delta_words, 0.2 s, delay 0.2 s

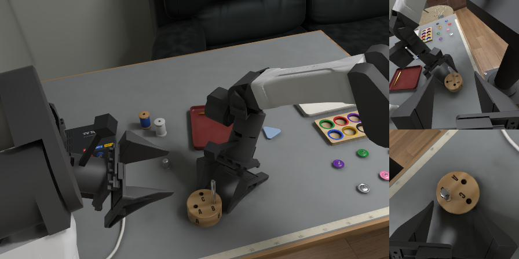R 7 605 455, -31 85 -42, -78 2 63, 75. L -73 438 388, 84 51 19, 13 16 -98, 75. Camera 1385, -4 67 74, 100 5 0

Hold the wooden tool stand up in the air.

R left 2 up 4 tipaway 0 L right 0 tipaway 0
